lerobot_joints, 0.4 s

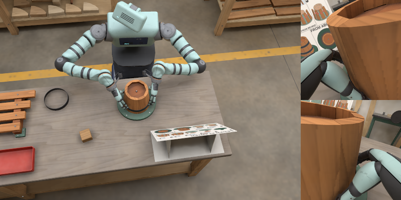R joints 87 67 -56 119 81 -64 102, 564 -64 887, -4 56 -83, 100 9 1, 81, tips 11 -19 100, 18 91 103, 4 89 105. L joints 82 57 -45 125 85 -104 130, 546 73 884, 5 -42 -91, -98 -17 2, 81, tips 14 17 101, 18 -90 104, 3 -89 105. Torso joints 100. Base. Camera 1315 -31 2381, -45 7 -89, 7 100 4
{"right_j1.pos": 86.6, "right_j2.pos": 67.3, "right_j3.pos": -55.7, "right_j4.pos": 119.0, "right_j5.pos": 81.3, "right_j6.pos": -63.8, "right_j7.pos": 102.0, "right_grip.pos": 100, "right_thumb_x.pos": 11.2, "right_thumb_y.pos": -18.7, "right_thumb_z.pos": 99.8, "right_index_x.pos": 18.1, "right_index_y.pos": 91.5, "right_index_z.pos": 103.3, "right_middle_x.pos": 3.5, "right_middle_y.pos": 89.4, "right_middle_z.pos": 105.4, "left_j1.pos": 82.2, "left_j2.pos": 56.8, "left_j3.pos": -44.9, "left_j4.pos": 124.7, "left_j5.pos": 85.4, "left_j6.pos": -104.0, "left_j7.pos": 129.7, "left_grip.pos": 100, "left_thumb_x.pos": 14.0, "left_thumb_y.pos": 17.0, "left_thumb_z.pos": 100.9, "left_index_x.pos": 18.3, "left_index_y.pos": -90.2, "left_index_z.pos": 103.8, "left_middle_x.pos": 3.4, "left_middle_y.pos": -89.4, "left_middle_z.pos": 105.0, "t1.pos": 100.2, "forward.pos": 0.0, "left.pos": 0.0, "turn_left.pos": 0.0}

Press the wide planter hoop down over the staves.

{"right_j1.pos": 87.0, "right_j2.pos": 65.1, "right_j3.pos": -57.2, "right_j4.pos": 117.3, "right_j5.pos": 81.9, "right_j6.pos": -65.2, "right_j7.pos": 103.7, "right_grip.pos": 100, "right_thumb_x.pos": 36.6, "right_thumb_y.pos": 15.2, "right_thumb_z.pos": 104.5, "right_index_x.pos": 15.2, "right_index_y.pos": 54.0, "right_index_z.pos": 107.5, "right_middle_x.pos": 3.6, "right_middle_y.pos": 89.5, "right_middle_z.pos": 105.6, "left_j1.pos": 82.5, "left_j2.pos": 54.5, "left_j3.pos": -46.5, "left_j4.pos": 123.1, "left_j5.pos": 83.5, "left_j6.pos": -104.2, "left_j7.pos": 130.4, "left_grip.pos": 98, "left_thumb_x.pos": 31.4, "left_thumb_y.pos": -15.8, "left_thumb_z.pos": 105.8, "left_index_x.pos": 19.9, "left_index_y.pos": -55.6, "left_index_z.pos": 108.2, "left_middle_x.pos": 3.5, "left_middle_y.pos": -89.3, "left_middle_z.pos": 105.0, "t1.pos": 98.6, "forward.pos": -0.2, "left.pos": 0.1, "turn_left.pos": 0.0}
